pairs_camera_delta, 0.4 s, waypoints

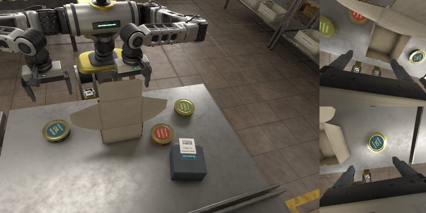R -386 -45 726, -12 66 74, -91 22 -34, 110. L -107 -76 769, -12 66 75, -91 23 -34, 110. Base. Camera 745, 12 -66 -75

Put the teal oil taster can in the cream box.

R: position x=-5 y=+19 z=+6 rotation rx=-0.1 ry=+0.7 rz=+0.8 | L: position x=+21 y=-7 z=+4 rotation rx=-1.7 ry=-2.9 rz=+3.3 grip=-40
